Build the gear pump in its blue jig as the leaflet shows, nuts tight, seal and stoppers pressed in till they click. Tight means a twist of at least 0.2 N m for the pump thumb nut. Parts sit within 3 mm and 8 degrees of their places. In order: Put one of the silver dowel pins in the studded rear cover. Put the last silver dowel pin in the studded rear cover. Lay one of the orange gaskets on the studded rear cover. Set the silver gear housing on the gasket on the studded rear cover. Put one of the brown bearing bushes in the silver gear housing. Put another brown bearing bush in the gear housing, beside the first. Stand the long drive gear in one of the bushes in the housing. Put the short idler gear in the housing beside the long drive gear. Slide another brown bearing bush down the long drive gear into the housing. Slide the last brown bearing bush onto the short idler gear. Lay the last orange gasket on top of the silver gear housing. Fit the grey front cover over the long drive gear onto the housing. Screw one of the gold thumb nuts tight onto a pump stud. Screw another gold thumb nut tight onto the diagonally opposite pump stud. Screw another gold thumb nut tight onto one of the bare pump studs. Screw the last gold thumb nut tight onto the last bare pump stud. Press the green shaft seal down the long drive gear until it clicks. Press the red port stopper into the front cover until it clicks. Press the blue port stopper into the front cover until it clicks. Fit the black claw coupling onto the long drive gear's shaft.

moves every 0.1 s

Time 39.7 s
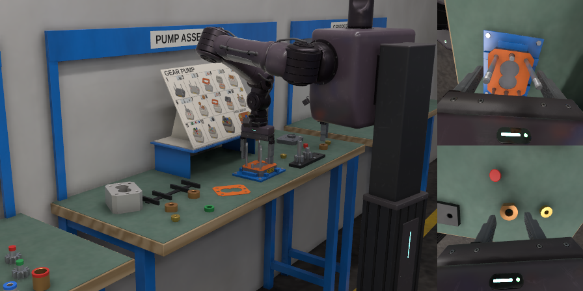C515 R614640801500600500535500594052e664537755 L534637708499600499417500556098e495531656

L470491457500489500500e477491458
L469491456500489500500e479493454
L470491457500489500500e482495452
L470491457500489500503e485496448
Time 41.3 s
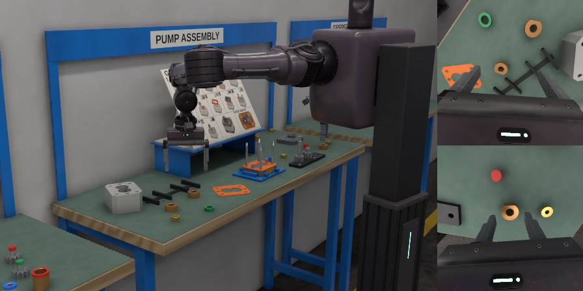C515 R614640800500600500535500594052e663537755 L473626642500600500400500491108e491539573

L450505486499489501500
L450504487500489501500
L450504487500489501500
L451504487500489501500
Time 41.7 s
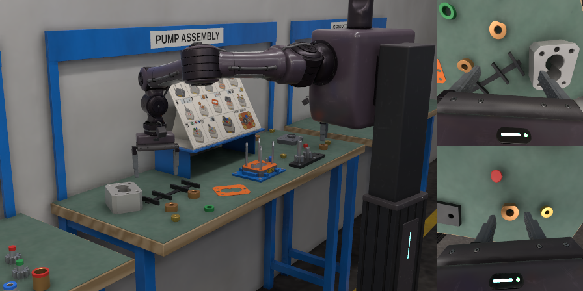C515 R614640800500600500535500594052e664537755 L450628637500600500403500474108e489538578

L455504488500490501500
L459503489500491501500
L468502491500492501500
L477501494500495501500
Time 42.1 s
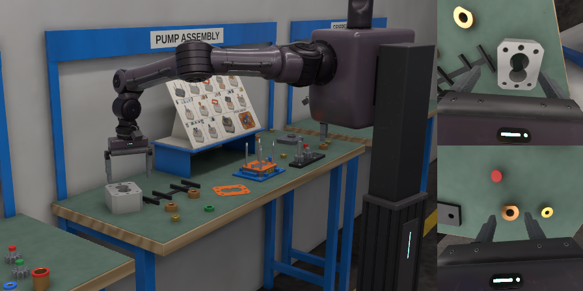C515 R614640800500600500535499594052e664537755 L432630632500600500408500461108e485536586

L489500496500497501500
hold
L501499499
hold
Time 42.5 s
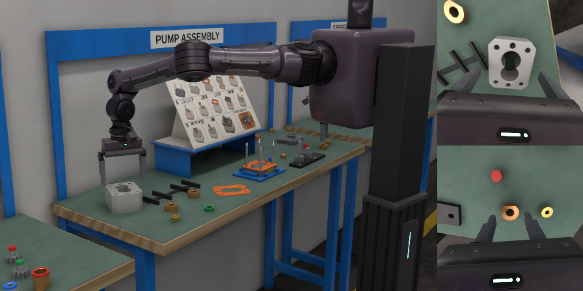C515 R614640800500600500535499594052e664537755 L429631632500600500409500459108e485536588

L501501500
L501510501500501500500
L500520501
L501525500
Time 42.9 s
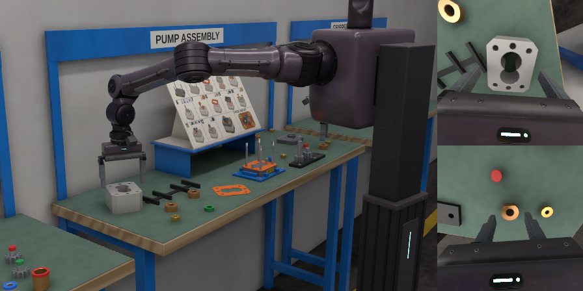C515 R614640800500600500535500594052e664537755 L429635632500600500409500459108e484538590

L501525499
L501520499
L502514499
L502506499
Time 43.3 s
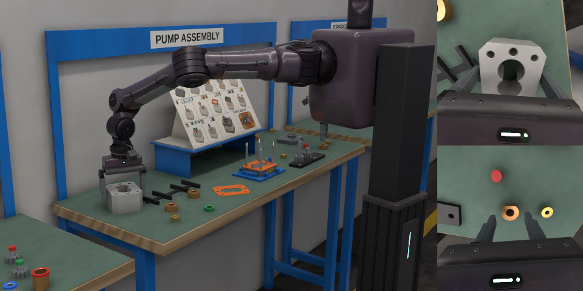C515 R614640800500600500535499594052e664537755 L429645632500600500409500459108e483541593

hold
hold
L501499499500500500471
hold
hold
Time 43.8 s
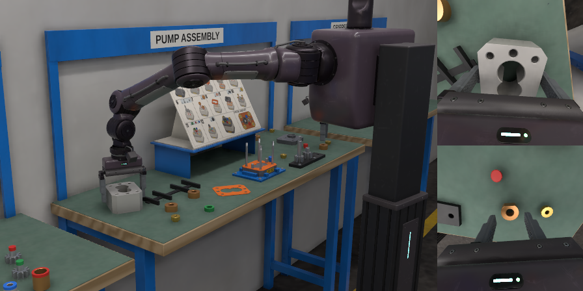C515 R614640800500600500535500594052e664537755 L429645632500600500409500459101e483541593

hold
hold
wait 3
L502489501500501500500
L505478503500502500500
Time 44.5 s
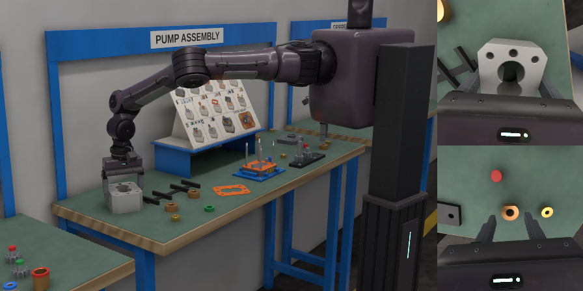C515 R614640800500600500535499594052e664537755 L429645632500600499408500460092e483540593

L515470513501505501500
L529465521501509500500
L536467527500511500500
L538472529500511500500
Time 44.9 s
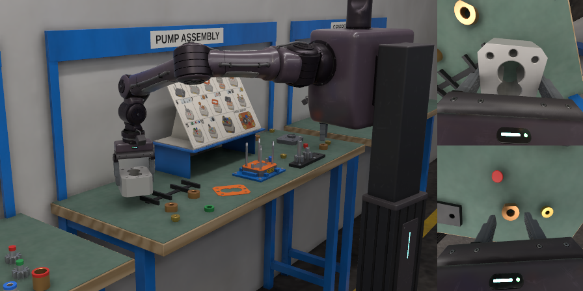C515 R614640800500600501535499594052e664537755 L439633639500600500404500471092e485537587

L538476529500510500500
L537476529501510500500
L537476529501511500500
L538476529500511500500
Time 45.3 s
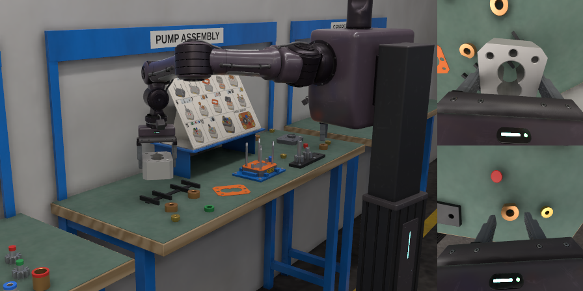C515 R614640800500600500535499594052e664537755 L455624651500600500401500486092e485536586

L539476529500511500500
L539475529500511500500e495487519
L538475528500511500500e496480522
L538476528500511499500e497475525
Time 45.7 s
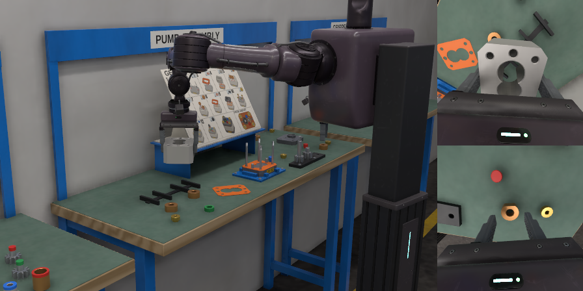C515 R614640800500600500535499594052e664537755 L471615664499600500400499503092e484531593

L538479528500511499500e497479528
L539482530501511500500e499478531
L540487529501511500500e501477534
L540491529500510500500e501482537
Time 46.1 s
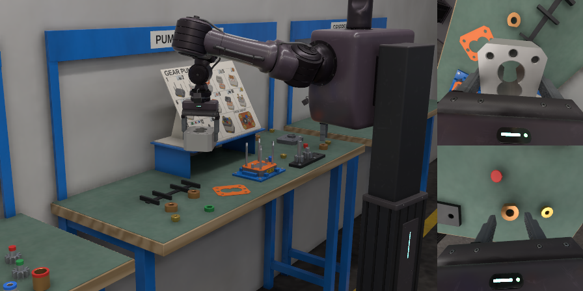C515 R614640800500600500535500594052e664537755 L488609676500600500402500520092e484521605

L541494530500510500500e502488542
L541496530500511500500e503491542
L540496530501511500500e506492542
L540497529501511500500e508494542
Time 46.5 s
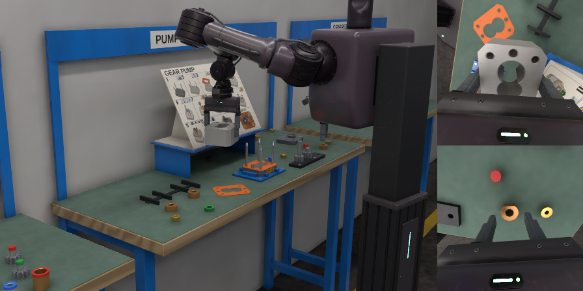C515 R614640800500600500535500594052e664537755 L506609690499600500406500535092e485517622

L540499528500511500500e511496544
L540500529500511500500e514496545
L540500529501510499500e517498544
L538501528501510499500e518500541
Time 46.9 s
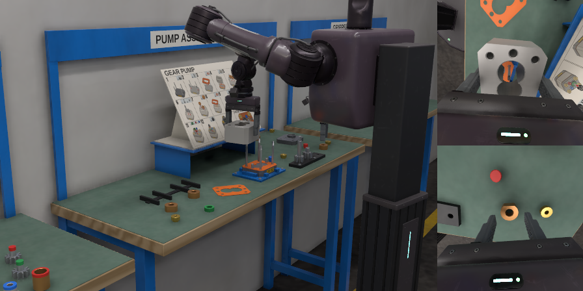C515 R614640800500600500535500594052e664537755 L524611703500600500413500550092e491515641

L534501525500509500500e519502538
L529500520500508500500e518501531
L522498515501506500500e515501523
L516497510501505500500e511501516
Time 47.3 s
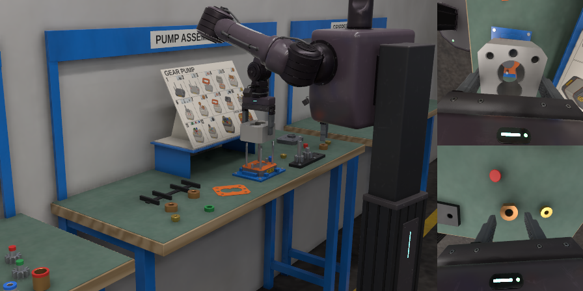C515 R614640801500600500535500594052e664537755 L537612712500600499420500560092e499516654

L508497504e507502510
Le503500504
hold
hold
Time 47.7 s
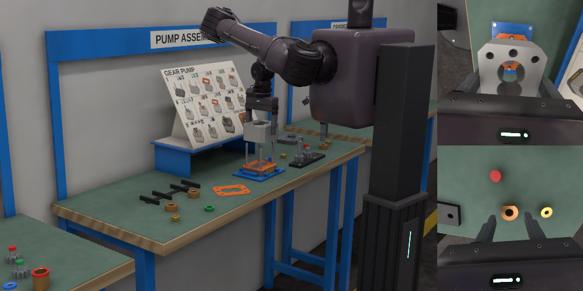C515 R614640800500600500535500594052e664537755 L539613714500600500421500562092e500516656

hold
hold
hold
L500500498
L499504498
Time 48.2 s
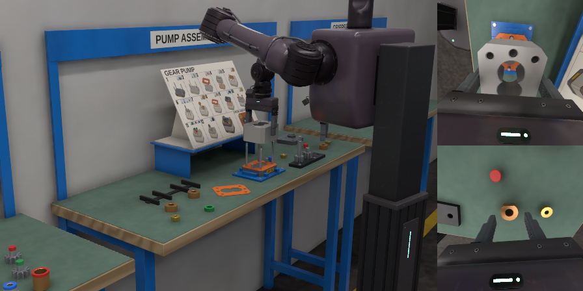C515 R614640800500600500535500594052e664537755 L539614714500600500421500562092e500517656

L499506497
L500504498
L500503498
L500503498
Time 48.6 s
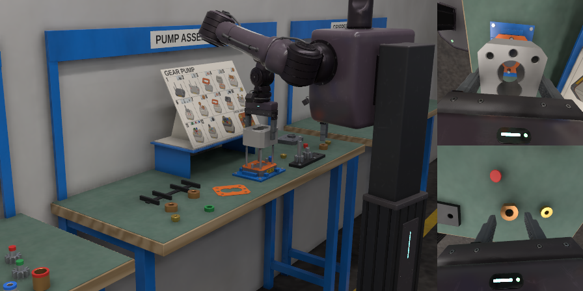C515 R614640800500600500535500594052e664537755 L539618714500600500421500562092e500519657

L500507498
L500511498
L500516498e503509507
L500518499e503510507
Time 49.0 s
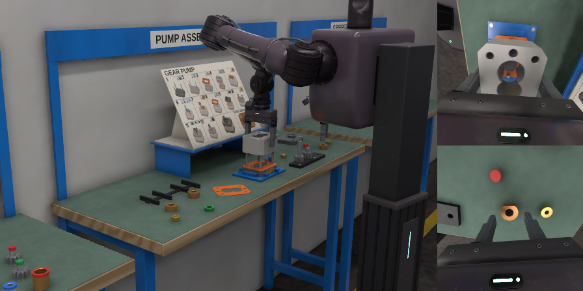C515 R614640800500600500535500594052e664537755 L538625714500600500421500562092e500522659

L501517498e503510507
L500514498e502510506
L500510498e501508504
L500506498e501507503
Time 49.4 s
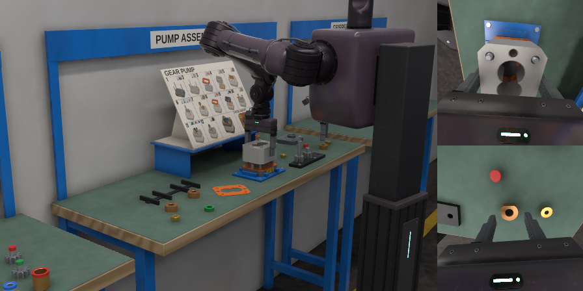C515 R614640800500600500535500594052e664537755 L538632714500600500421500562092e500527661

L500504498e502504503
L500503499e502503503
L500505499e503504504
L501505498e503504504
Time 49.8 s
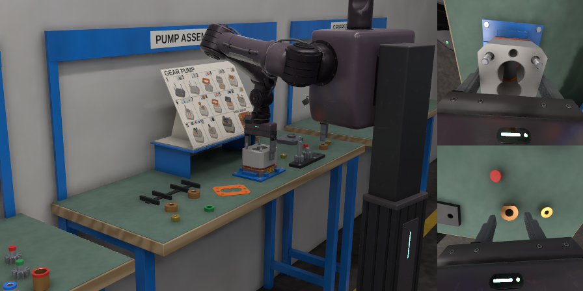C515 R614640800500600500535500594052e664537755 L539636714500600500421500562092e501529662

L501502498e501503502
L500498498e500503501
Le501500501
hold
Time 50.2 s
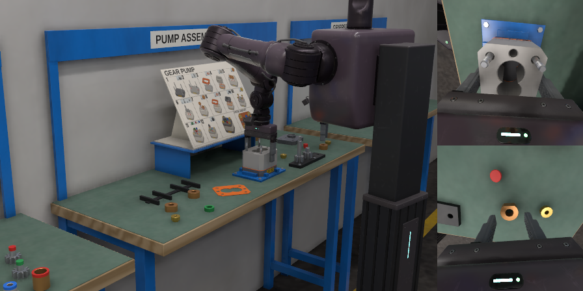C515 R614640800500600500535500594052e664537755 L539637714500600500421500562092e500530662

hold
R500508498500502501500 L500499498501500500510
R500517497500504501500 L500499498501500500506
R500518497500503500500
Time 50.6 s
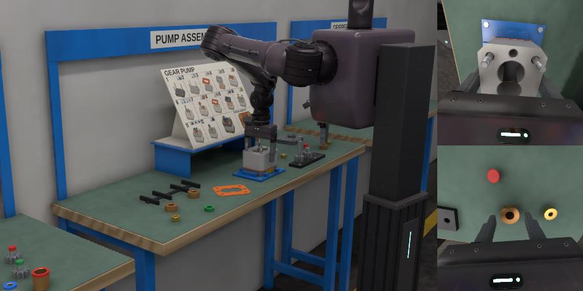C515 R614645800499600500538500592052e663539755 L539637714500600500421500562096e500530662

R499513498500501500500
R500506498
hold
hold
R500499499500500500470
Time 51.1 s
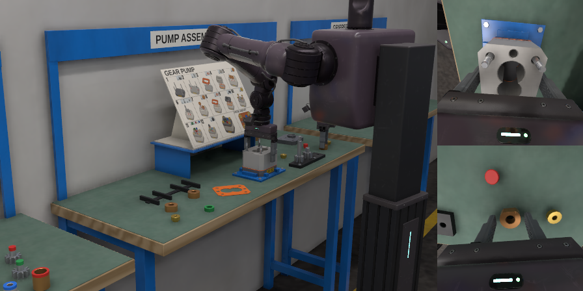C515 R614648800499600500538500592052e662541756 L539637714500600501421499562098e500530662

hold
hold
hold
hold
